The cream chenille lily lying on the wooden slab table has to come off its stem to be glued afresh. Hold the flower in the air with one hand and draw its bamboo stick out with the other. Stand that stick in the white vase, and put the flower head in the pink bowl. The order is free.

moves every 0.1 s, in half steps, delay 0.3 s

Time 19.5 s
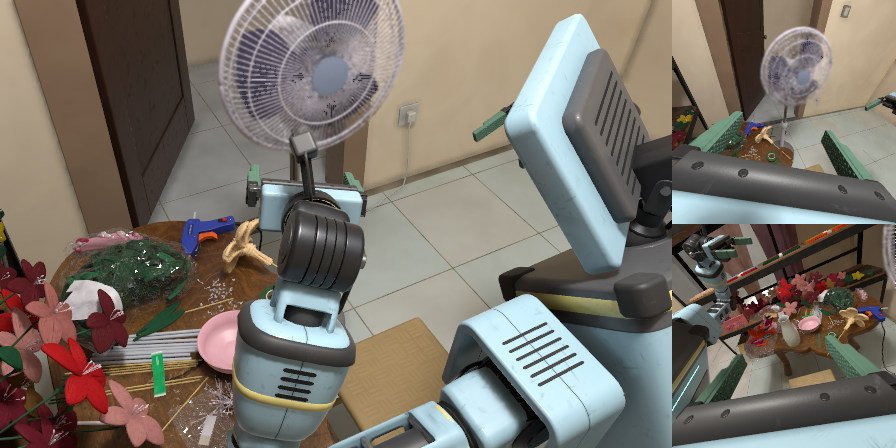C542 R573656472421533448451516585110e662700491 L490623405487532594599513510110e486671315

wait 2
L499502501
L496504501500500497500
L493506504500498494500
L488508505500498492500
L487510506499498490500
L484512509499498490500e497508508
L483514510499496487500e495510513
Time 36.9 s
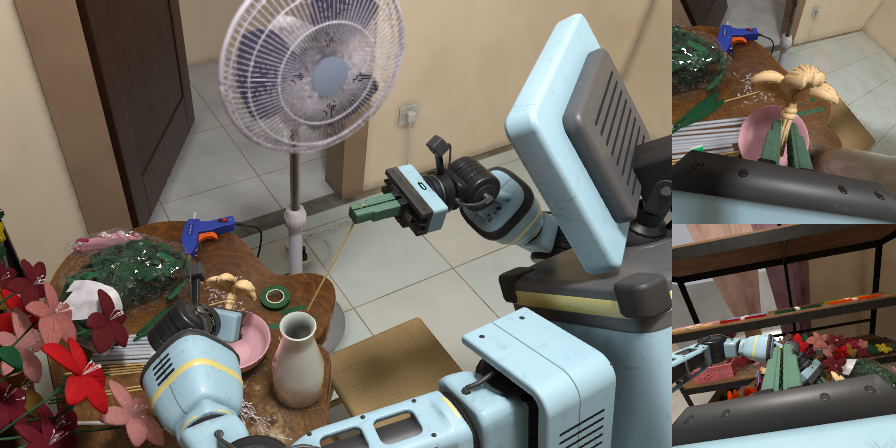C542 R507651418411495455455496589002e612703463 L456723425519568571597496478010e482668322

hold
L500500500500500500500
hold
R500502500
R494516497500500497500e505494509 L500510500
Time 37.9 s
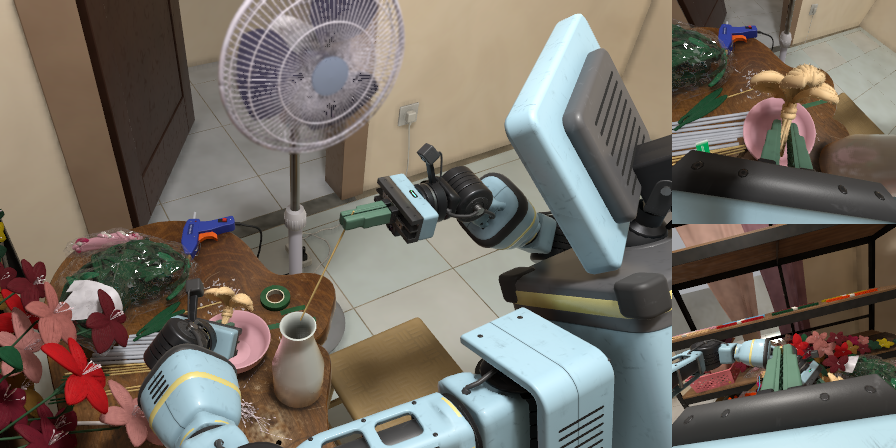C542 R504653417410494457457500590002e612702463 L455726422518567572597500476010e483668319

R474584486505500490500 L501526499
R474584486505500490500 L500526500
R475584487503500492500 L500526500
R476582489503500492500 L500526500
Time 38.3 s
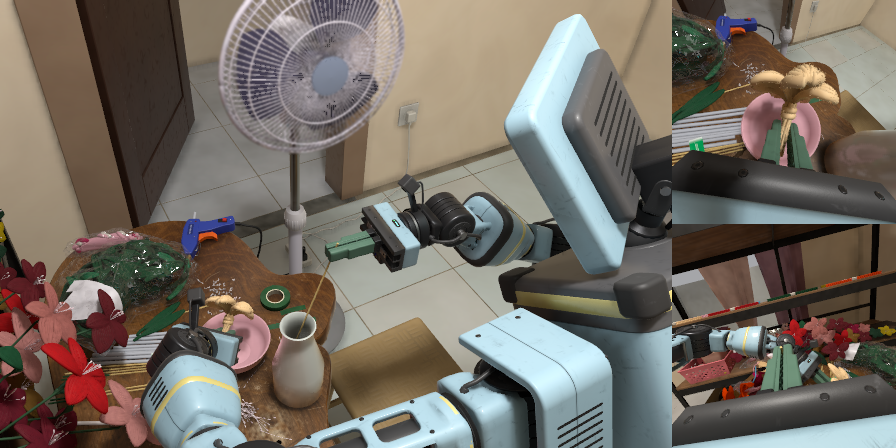C542 R498671414410500457457500590002e613706461 L455732422518567572597500475010e483670321

R479574492503500492500e498504491 L500524500
R482562492503500494500e497500494 L500520500
R489546494502500496500 L500516500
R493534495502500496500 L501512499
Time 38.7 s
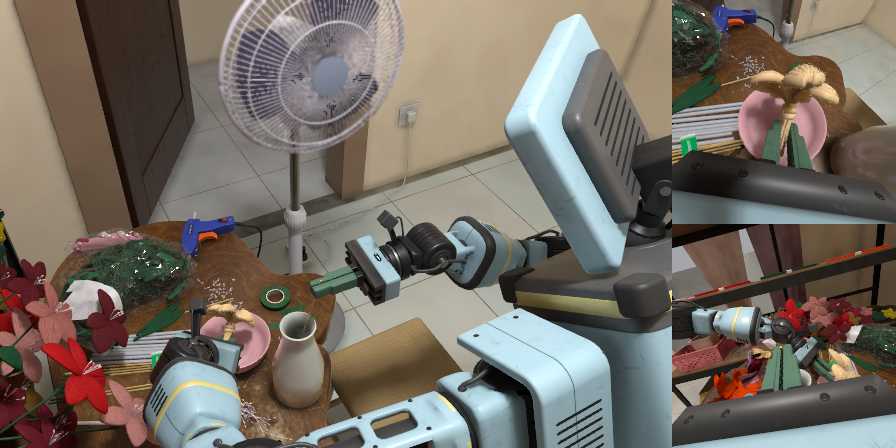C542 R493689411410507457457500590002e612710457 L455738422518567572597500476010e482671322

R496518498 L500506500
L500502500
hold
hold
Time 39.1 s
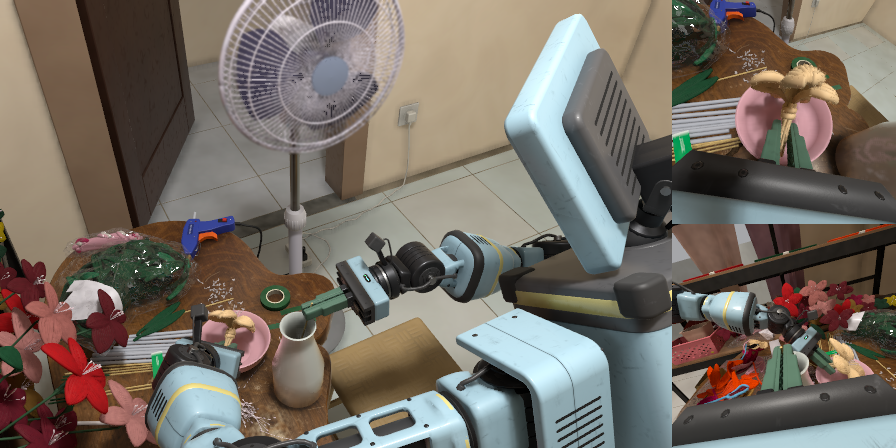C542 R490700410410511457457500590002e612710456 L455741422518567572597500476010e482672323

R500498500500500500528 L500500500500500500522
hold
hold
hold
hold
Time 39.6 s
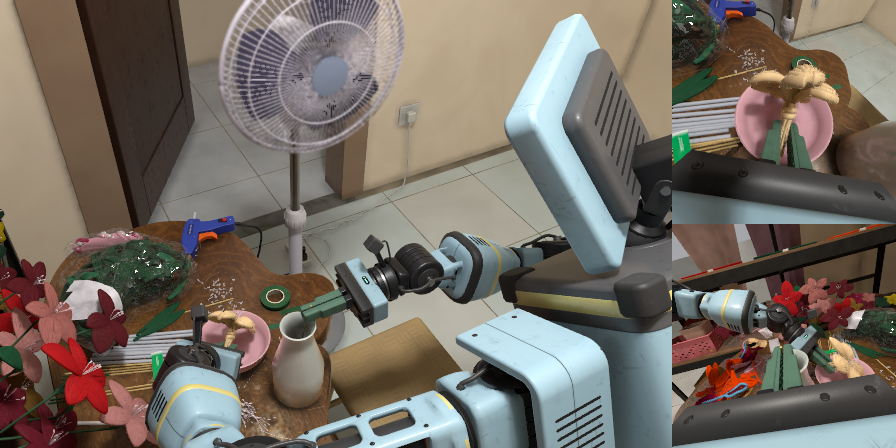C542 R490700410410511457457500590003e612710456 L455742422518567572597500476015e482672323

hold
R501500501 L500498500
R511498506 L498486491
R524494511 L495472480
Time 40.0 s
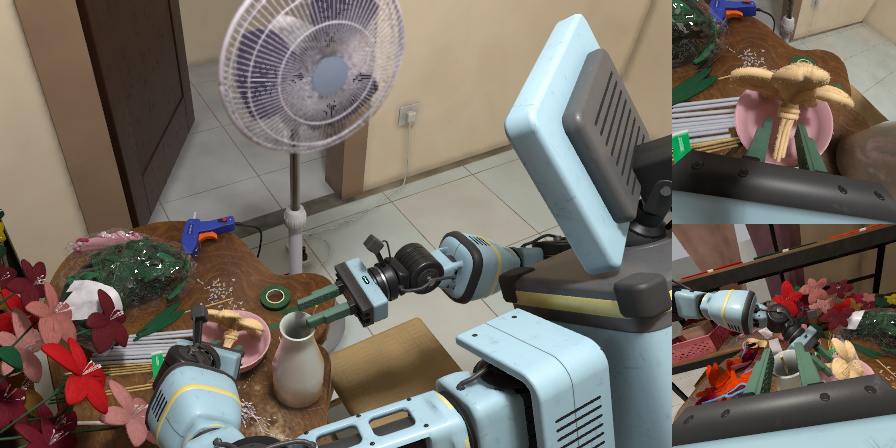C542 R490700410410511457457500590030e611710456 L455742422518567572597500476032e482672323

R535488514 L493458471
R542486519 L493450466
R548484524 L491444460
R553480525500500500530 L489438458500500500528
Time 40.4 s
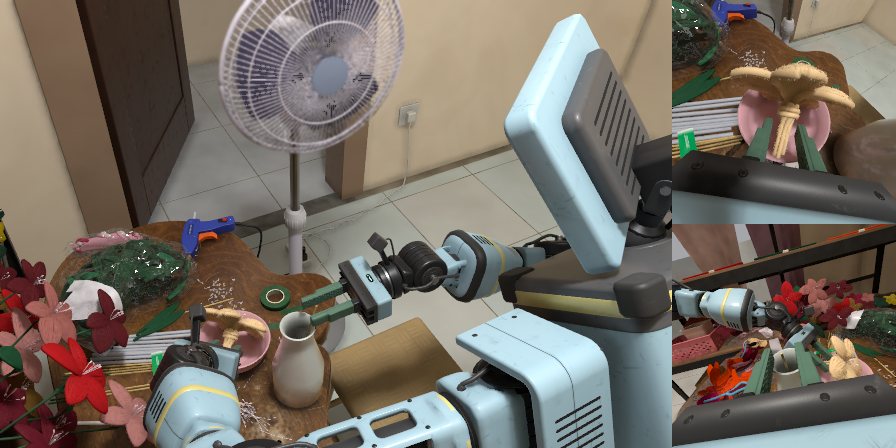C542 R492699411410511457457500590030e614711457 L455739420518567572597500476032e483671321

R548482524 L489440461
R543484520e534504529 L490444466
R536486516 L493456471
R528488513 L494466478
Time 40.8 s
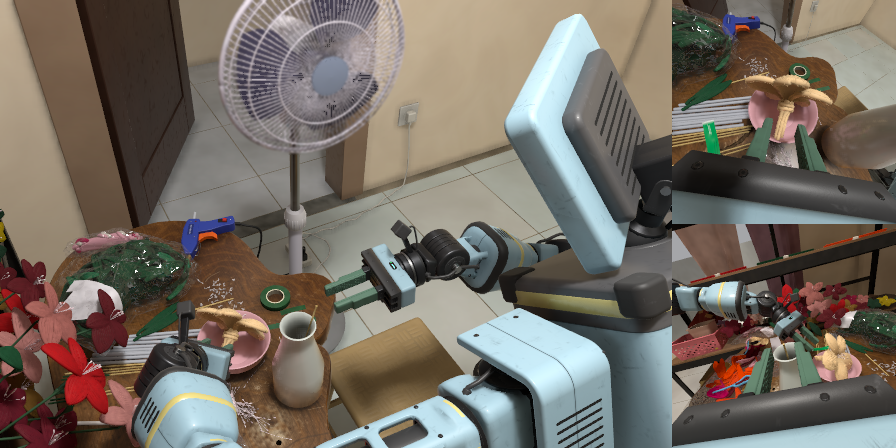C542 R503696416410512457457500590034e621715462 L453727412518567572597500476033e486666313

R514494506 L498482489
hold
hold
hold
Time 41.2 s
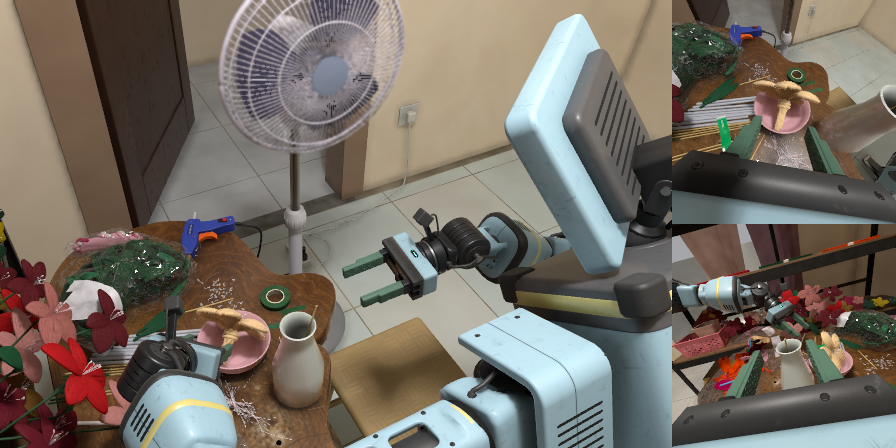C542 R511693420410511457457500590060e627716467 L451717406518567572597500476060e489662308

R500500500
hold
hold
hold
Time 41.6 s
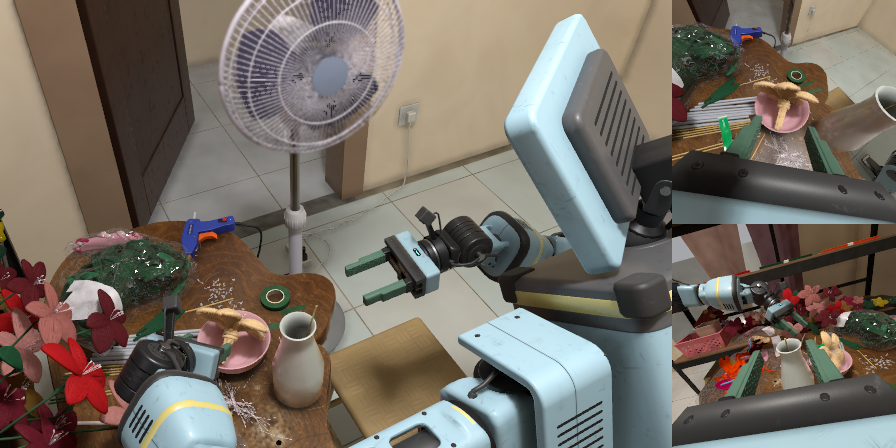C542 R511692420410511457457500590060e628716467 L451716405518567572597500476060e489662308

hold
hold
hold
hold
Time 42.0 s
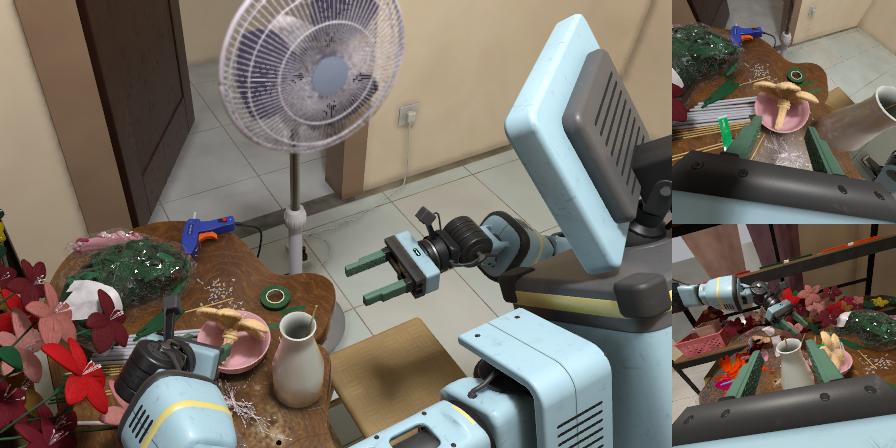C542 R511692420410511457457500590060e628716467 L451716405518567572597500476060e489662308

done
